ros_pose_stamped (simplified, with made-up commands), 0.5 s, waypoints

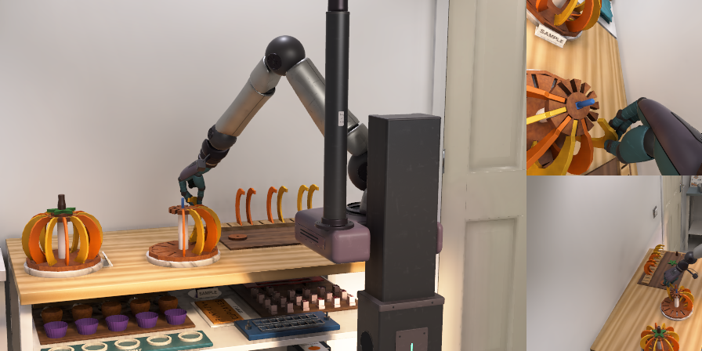R 565 306 152, 26 -25 -93, 66 75 -2, 3, tips 16 38 125, 24 57 125, 6 57 125, -10 40 62, -21 40 56. Base. Camera -1805 968 637, 93 -34 -17, -34 -94 0
pose: {position: {x: 0.5647, y: 0.3063, z: 0.1520}, orientation: {x: 0.348, y: 0.920, z: -0.071, w: 0.167}}
gripper: {position: 0.0031}
thumb: {thumb_x: 0.0155, thumb_y: 0.0385, thumb_z: 0.1249}
index: {index_x: 0.0239, index_y: 0.0566, index_z: 0.1254}
middle: {middle_x: 0.0058, middle_y: 0.0565, middle_z: 0.1249}
ring: {ring_x: -0.0095, ring_y: 0.0404, ring_z: 0.0618}
little: {little_x: -0.0210, little_y: 0.0403, little_z: 0.0555}
base: {forward: 0.0000, left: 0.0000, turn_left: 0.000}

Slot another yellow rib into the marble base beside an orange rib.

pose: {position: {x: 0.5641, y: 0.3058, z: 0.1464}, orientation: {x: 0.348, y: 0.920, z: -0.071, w: 0.165}}
gripper: {position: 0.0000}
thumb: {thumb_x: 0.0161, thumb_y: 0.0428, thumb_z: 0.1238}
index: {index_x: 0.0235, index_y: 0.0551, index_z: 0.1252}
middle: {middle_x: 0.0057, middle_y: 0.0549, middle_z: 0.1240}
ring: {ring_x: -0.0096, ring_y: 0.0405, ring_z: 0.0618}
little: {little_x: -0.0211, little_y: 0.0398, little_z: 0.0559}
base: {forward: -0.0002, left: -0.0001, turn_left: 0.000}
